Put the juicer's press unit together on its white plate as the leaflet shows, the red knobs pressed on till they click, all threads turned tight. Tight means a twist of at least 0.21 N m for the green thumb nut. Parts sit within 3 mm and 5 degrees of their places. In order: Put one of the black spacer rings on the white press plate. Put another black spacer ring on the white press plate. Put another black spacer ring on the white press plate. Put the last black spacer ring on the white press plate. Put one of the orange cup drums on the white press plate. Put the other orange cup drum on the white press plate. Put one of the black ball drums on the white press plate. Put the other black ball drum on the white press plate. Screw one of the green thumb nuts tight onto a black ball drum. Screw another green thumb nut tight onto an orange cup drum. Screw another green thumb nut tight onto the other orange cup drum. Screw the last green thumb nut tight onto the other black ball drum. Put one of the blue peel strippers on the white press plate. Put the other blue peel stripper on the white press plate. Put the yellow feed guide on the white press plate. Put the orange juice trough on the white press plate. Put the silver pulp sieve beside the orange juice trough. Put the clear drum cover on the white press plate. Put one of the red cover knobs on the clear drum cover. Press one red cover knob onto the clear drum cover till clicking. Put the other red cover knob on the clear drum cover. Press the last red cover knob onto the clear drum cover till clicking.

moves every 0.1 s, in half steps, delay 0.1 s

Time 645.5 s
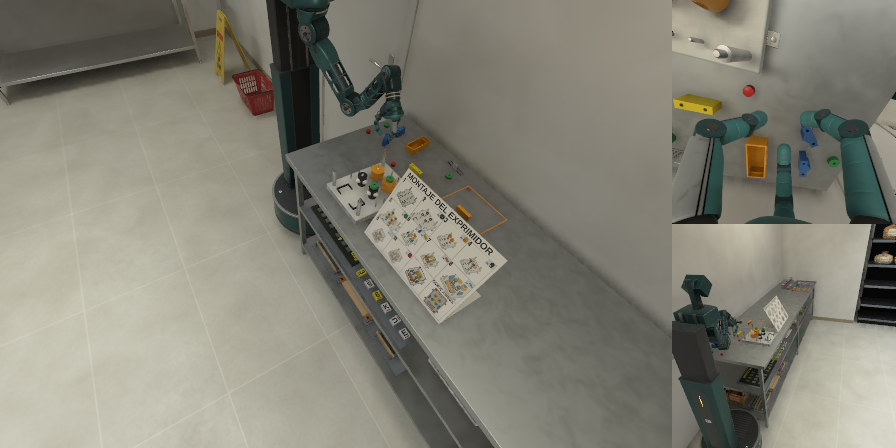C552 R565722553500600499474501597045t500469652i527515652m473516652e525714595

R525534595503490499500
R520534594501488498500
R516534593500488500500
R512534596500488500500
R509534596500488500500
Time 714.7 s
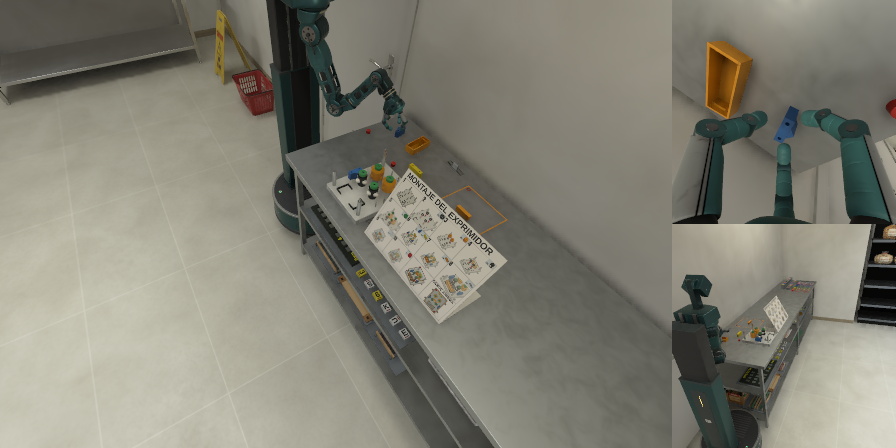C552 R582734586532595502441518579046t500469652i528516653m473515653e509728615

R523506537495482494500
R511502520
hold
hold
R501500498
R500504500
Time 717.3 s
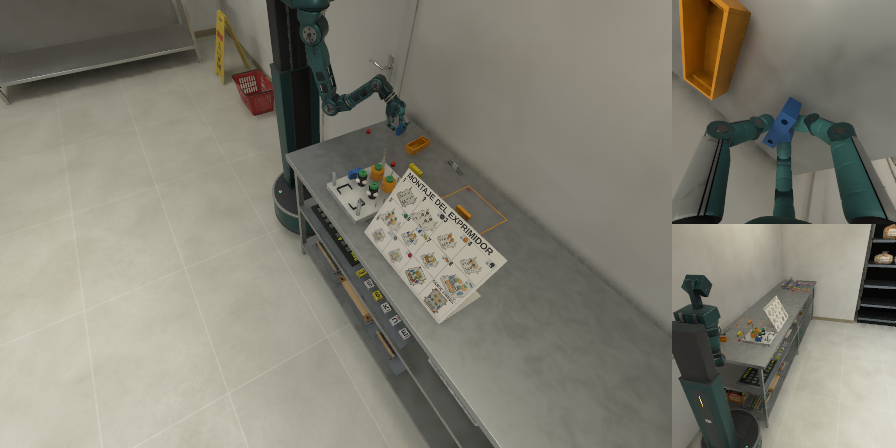C552 R587740593539592506437522574023t500478652i516509652m484509651e503730619

R559452478565554455500
R560446466569558453500
R554438453569558453500
R551432440569558453500
R544428426568558450500
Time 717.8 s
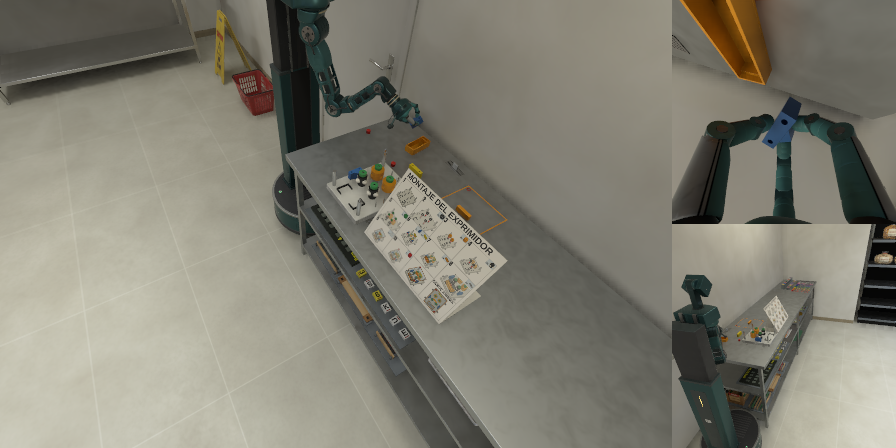C552 R602726586576561522481487597023t500478652i516509652m484509651e508728613

R533430416568556450500
R521434405566554453500
R513436400563552454500
R504442396561550454500
R496450393559550456500
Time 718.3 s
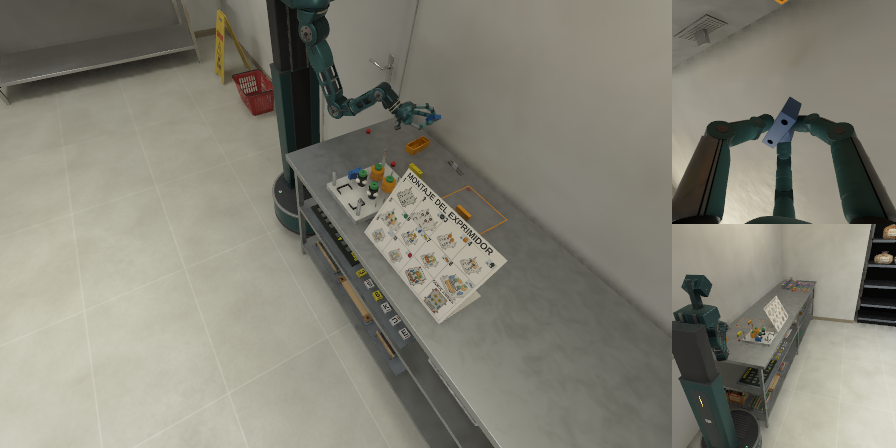C552 R611707563599513500509434574023t500478652i516509652m484509651e511726606

R485458391558548458500
R478464388558546458500
R471472388558546458500
R465480389556546458500
R458490388556546458500i496497498m503497499
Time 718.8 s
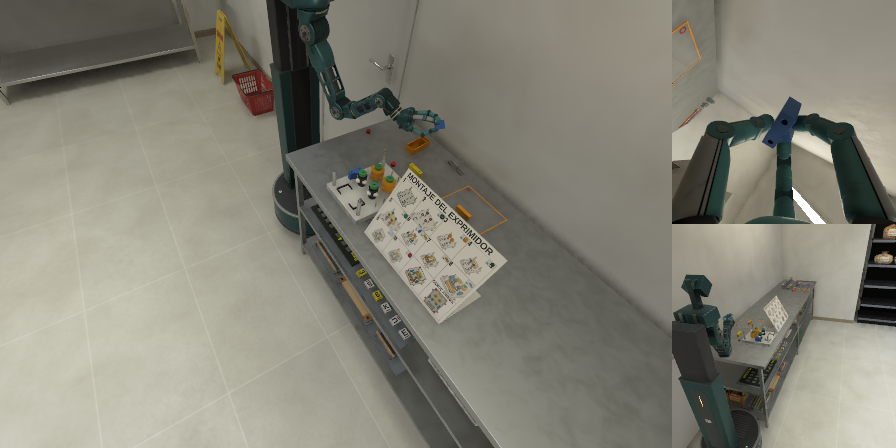C552 R607695532589486457498404527023t500478652i516509652m484509651e513722598

R452494389556544458500
R447502393556544458500
R442510397557546456500i496496498m503497499
R437518401559548456500i496496498m503497499
R435526404561548454500t500506498i496496498m503497498
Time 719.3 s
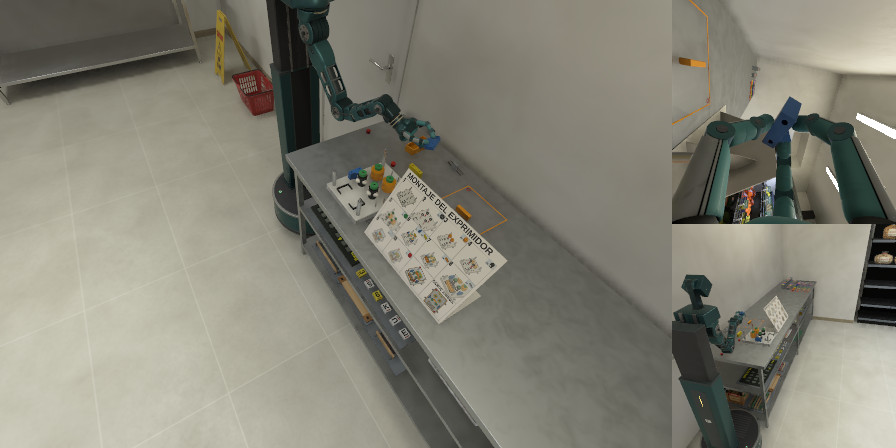C552 R593695503557489419463408486023t500478652i516509652m484509651e515717589

R431534409562550453500i496496498m503497498
R430540415563552451500i496496498m503497498
R427544423564554449500i496496498m503497499
R427548433565556448500i496496498m503497499
R431548445566558446500i496496498m503497499
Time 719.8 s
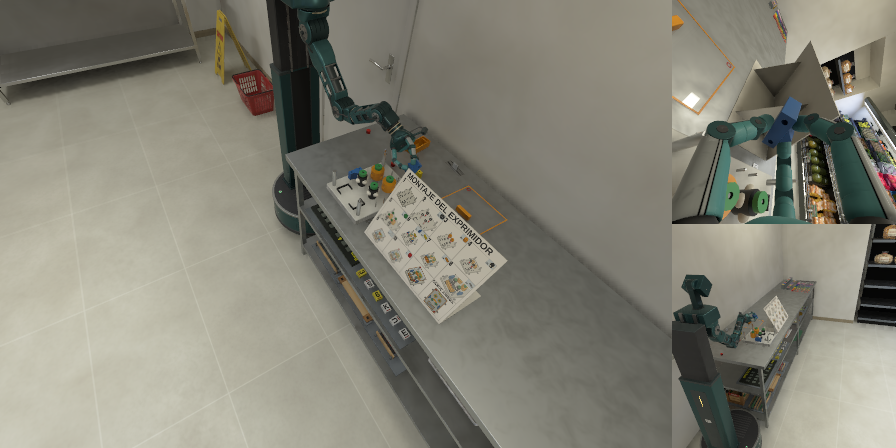C552 R574705479517525405419449472023t500478652i516509652m484509651e515710578

R437546457566558446500i497496498m503496498
R444544469565556445500i497496498m503496498
R450538478563556447500i497496498m503496498
R459530486563558447500i497496498m503496498
R465520491562560445500i497496498m503496498
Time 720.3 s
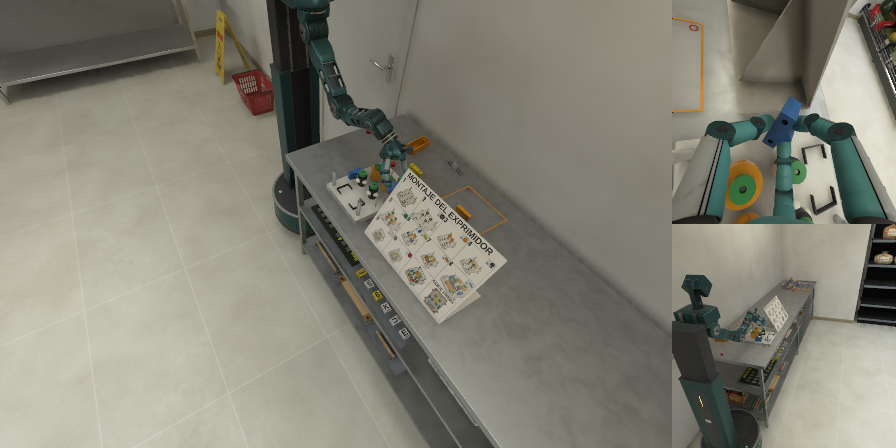C552 R557719469498573432400504507023t500478652i516509652m484509652e513698565

R472510495561560443500i497496498m503496498
R478498497561560443500i497496498m502496498
R484486499560560444500i497496498m502496498
R488482496556556446500i497496498m502496498
R492504497543544459500i497496498m503496499
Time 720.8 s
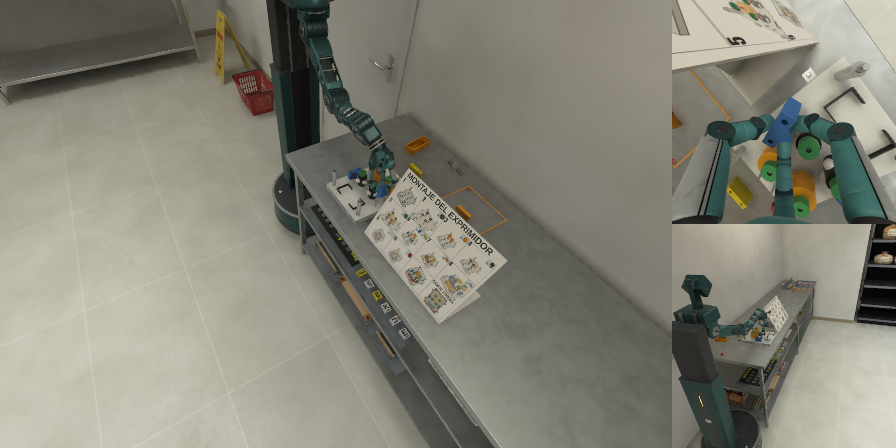C552 R551721468518596479431527566023t500478652i516509652m484509651e507684553

R497532498527528475500i497496498m502496499
R500548500511512488500i497496498m502496499
R501544498502504497500i497496498m503496498
R500528500i497496498m503496498
R500510500i497496498m503496498
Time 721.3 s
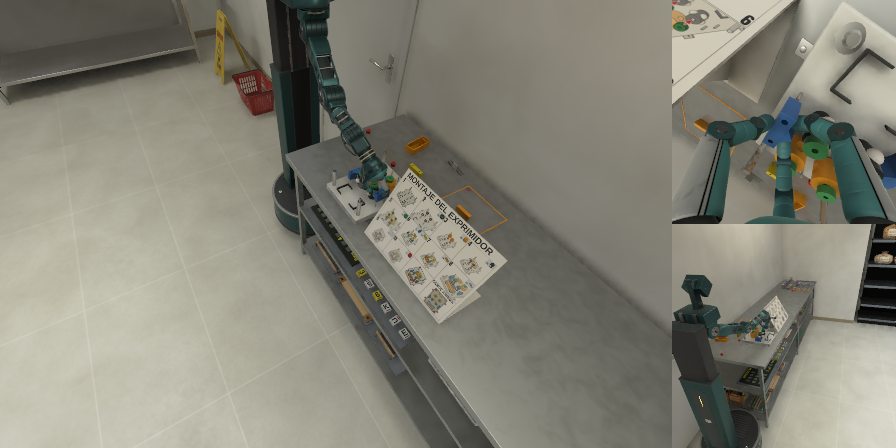C552 R550728468536593494454523586023t500478652i516509652m484509652e503680550

Ri497496498m502496498
Ri497496498m502496498
R500498500i497496498m502496498
Ri497496498m502496499
R500498500i497496498m502496499e500514500
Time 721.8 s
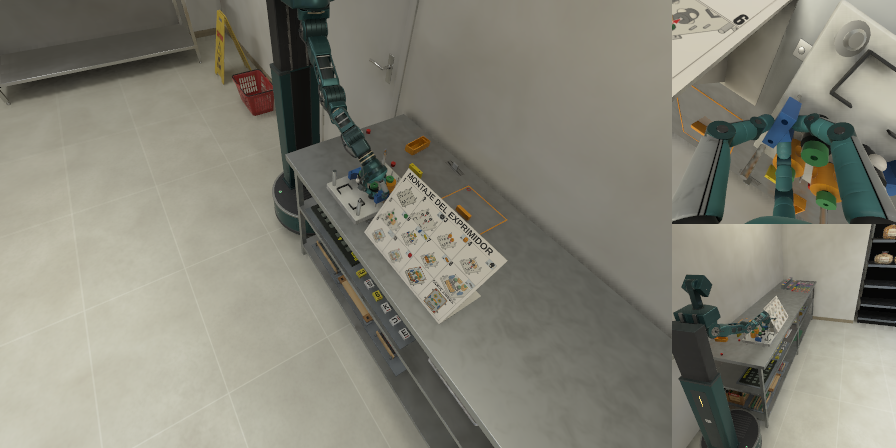C552 R550729468535593494454523586023t500478652i516509652m484509651e503681550

Ri497496498m502496499e500526500
Ri497496498m503496498e501530498
Ri497496498m502496498e499526497
Ri497496498m502496498e499524497
R500498500i497496498m502496498e501520498
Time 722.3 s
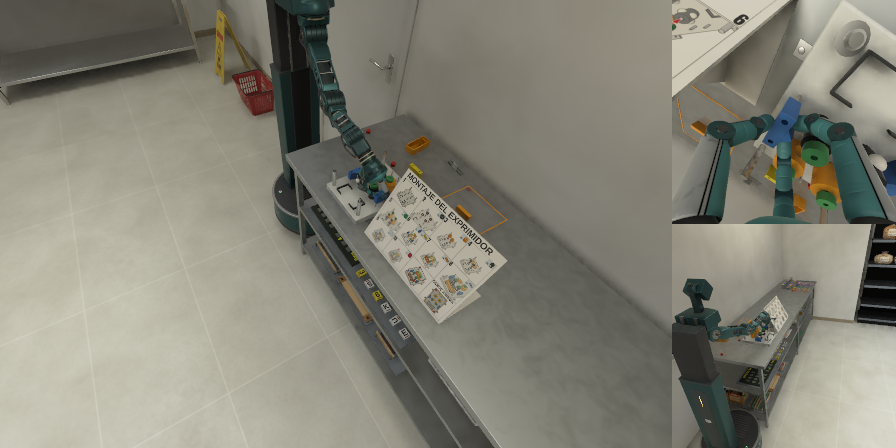C552 R550729468535593494454523586023t500478652i516509652m484509651e503686550

Ri497496498m502496499
Ri497496498m502496499
Ri497496498m502496499
Ri497496498m502496498
Ri497496498m502496498
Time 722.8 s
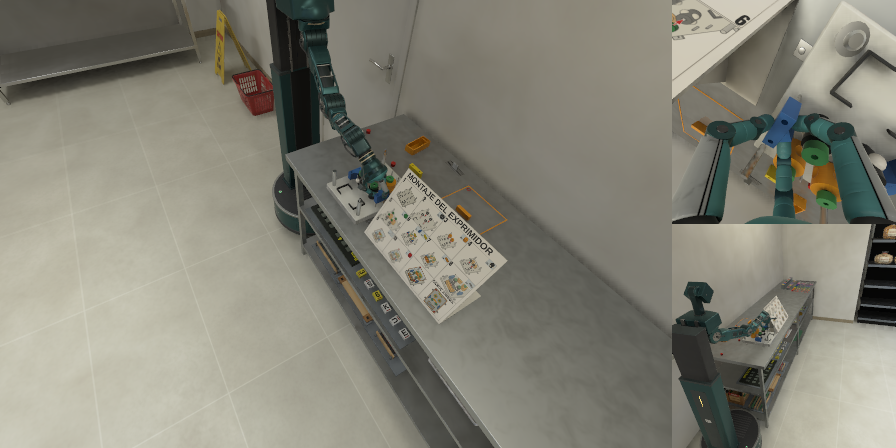C552 R550729468535593494454523586023t500478652i516509652m484509651e503689549

Ri497496498m502496498
R500502500502500501500i497496498m502496499
R500502500507502507500i498496498m502496499
R500502500509502508500i498496498m502496499
R502502501i498496498m502496498
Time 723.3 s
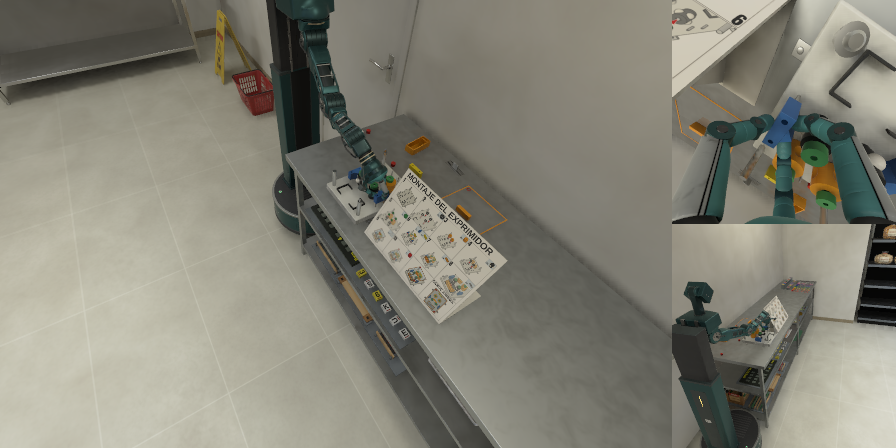C552 R550729468533594496454520586023t500478652i516509652m484509651e504686549

R502506501502500501500i497496498m502496498
R500508500i497496498m502496498
R500510500i498496499m502496499
R500512500i498496499m502496499
R500514500i498496499m502496499
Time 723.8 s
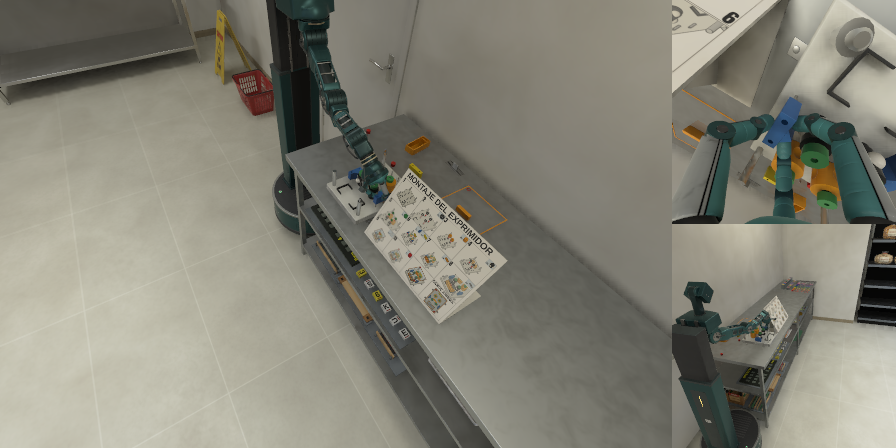C552 R550731468531595498454517587023t500478652i516509651m484509651e505683548

R500516500i497496498m502496498
R500518500i497496498m502496498
R500518500i497496498m502496498
R500516500i498496499m502496499
R500514500i498496499m502496499
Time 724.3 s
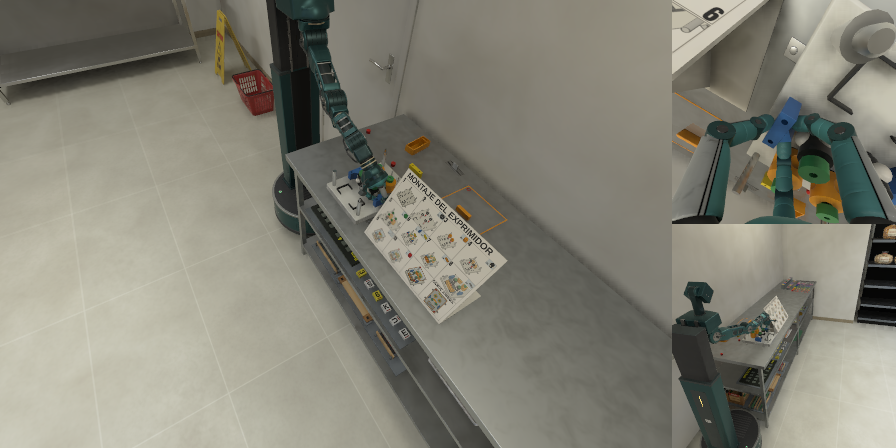C552 R550735468531595498454517587023t500478652i516509652m484509651e505683548

R500508500i498496499m502496499
R500502500i498496498m502496498
Ri498496498m502496498
Ri498496498m502496498
Ri498496499m502496499
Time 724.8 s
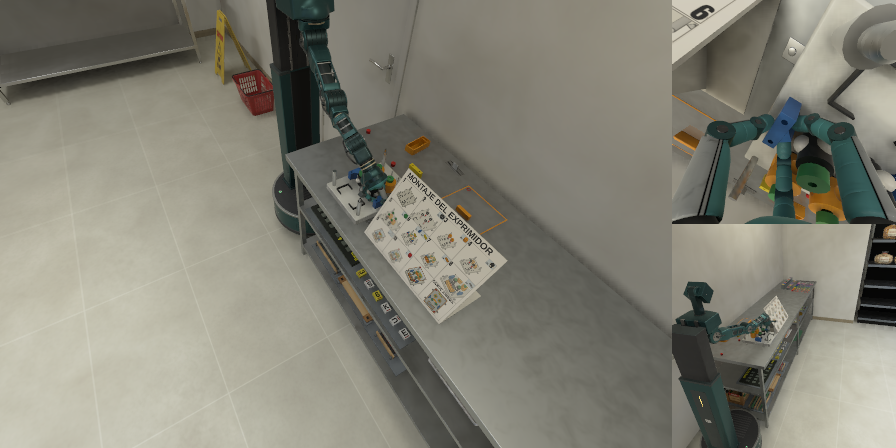C552 R550737468531595498454517587023t500478652i516509651m484509651e505684548

Rt500503498i499497499m501498499
Rt500501500i500499500m500499500
R500502500t500499500i501500500m499500500
Rt500499500i502501500m498501500
Rt500498500i502501500m498501500
Rt500498500i503502500m497502500
Rt500497500
Rt500499500i504502501m497502501
Rt500499500m497502501
Ri503502501
Rm498501501
R500496500
